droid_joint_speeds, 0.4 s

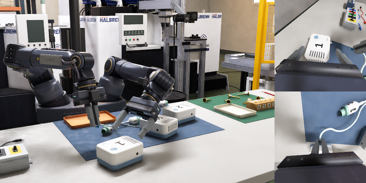R joints 7 65 57 63 -73 73 24, 653 -41 88, 29 12 -95, -38 93 0, 9. L joints 15 85 87 34 -65 62 129, 767 47 91, 38 -70 -61, -88 -48 0, 110. Torso joints 481. Camera 1726 -245 466, -92 31 -24, 32 95 0

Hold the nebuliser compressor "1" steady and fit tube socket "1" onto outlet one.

[0.00, 0.00, 0.00, 0.00, 0.00, 0.00, 0.00, 1.00, -0.05, 0.14, 0.03, -0.20, 0.08, -0.07, -0.26, 0.00, 0.000]
